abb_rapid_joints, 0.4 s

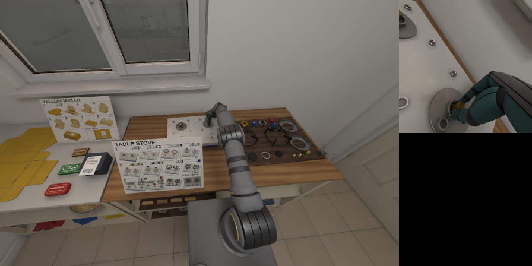R joints -4 65 -14 52 41 32 -42, 702 15 89, 0 0 -100, 97 25 0, 4, tips 13 27 105, 13 51 106, 5 37 60. Torso joints 584. Base. Head -6 49. Camera 18 151 753, 66 -7 -75, -10 -100 0
MoveAbsJ [-4.0,65.5,-14.0,52.0,40.6,31.7,-41.6], vmax, fine, tool0;
g_MoveTo 4.4;
Set_thumb [13.5,27.0,105.3];
Set_index [12.9,51.4,106.4];
Set_middle [5.3,36.8,59.7];
Set_torso [583.7];
Set_base [0.0,0.0,0.0];
Set_head [-5.7,48.8];

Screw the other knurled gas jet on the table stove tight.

MoveAbsJ [-4.1,65.4,-14.0,52.0,40.6,31.7,-41.5], vmax, fine, tool0;
g_MoveTo 6.5;
Set_thumb [3.2,26.7,105.3];
Set_index [22.9,51.4,106.3];
Set_middle [5.3,36.7,59.3];
Set_base [-0.1,0.2,0.0];
